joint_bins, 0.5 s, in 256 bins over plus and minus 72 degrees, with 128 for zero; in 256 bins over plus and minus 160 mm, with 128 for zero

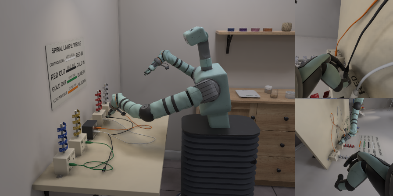R joints 2 75 39 117 120 -80 -44, 462 -421 244, 66 -20 -72, 30 95 0, 15, tips 14 20 91, 14 59 92, 5 36 62. L joints 75 20 -53 63 74 -49 -39, 666 -64 38, 60 -1 -80, 0 100 -1, 2, tips 15 -29 90, 16 -49 91, 5 -38 54. Torso joints 185. Base. Camera 225 1574 659, 11 -95 -28, -99 -11 0

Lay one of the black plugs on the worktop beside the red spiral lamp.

129 128 127 128 128 128 128 47 128 128 128 128 128 128 128 128 128 129 126 129 121 132 129 121 0 128 126 126 128 130 127 128 128 127 128 128 128 128
